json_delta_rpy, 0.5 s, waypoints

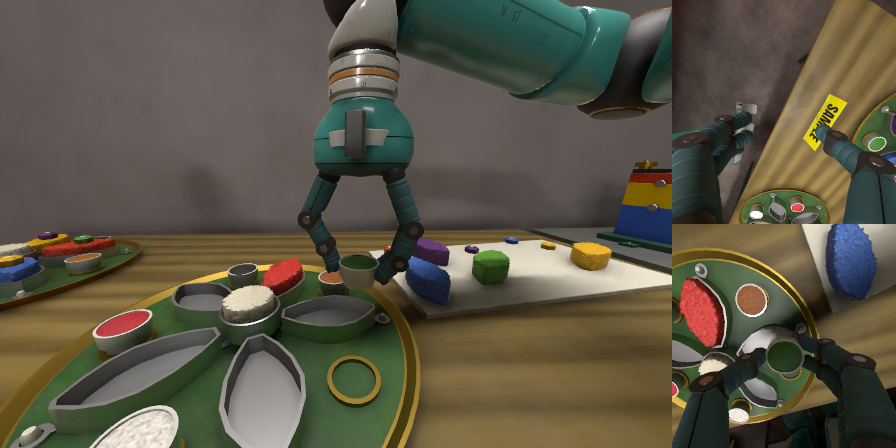R 390 -104 80, 2 0 -100, -48 -88 -1, 34, tips 0 -26 145, 12 24 147, -12 25 147. L 304 442 153, 0 1 -100, 99 17 0, 70, tips 0 44 145, 12 -43 146, -12 -43 147. Base. Camera 187 -25 170, 94 -26 -23, -26 -96 0

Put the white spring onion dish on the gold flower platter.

{"right": {"position": {"x": -63.3, "y": 27.9, "z": -36.3}, "rotation": {"roll": 0.6, "pitch": 0.6, "yaw": -14.8}, "grip": 0.16, "thumb": {"thumb_x": 0.0, "thumb_y": 9.0, "thumb_z": -2.5}, "index": {"index_x": 0.0, "index_y": -6.8, "index_z": -1.8}, "middle": {"middle_x": 0.0, "middle_y": -8.6, "middle_z": -2.0}}, "left": {"position": {"x": 0.0, "y": 0.0, "z": -0.3}, "thumb": {"thumb_x": 0.0, "thumb_y": -0.1, "thumb_z": -0.1}, "middle": {"middle_x": 0.0, "middle_y": -0.7, "middle_z": -0.1}}}
